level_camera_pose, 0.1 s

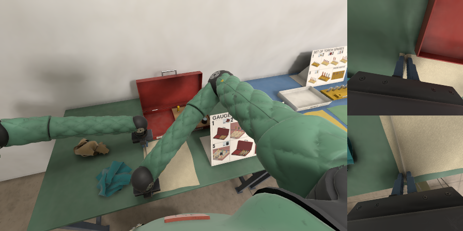R -114 780 178, 0 100 0, 98 0 22, 10. L -171 780 438, 0 100 0, 98 0 21, 10. Base. Head -14 49. Camera 794, 0 76 65, 100 0 0
R471695295500600500598500522010 L457695360500600500598500521010 B500500500 E500500

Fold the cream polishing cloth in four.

R471696294500600500598500522010 L457696359500600500598500522010
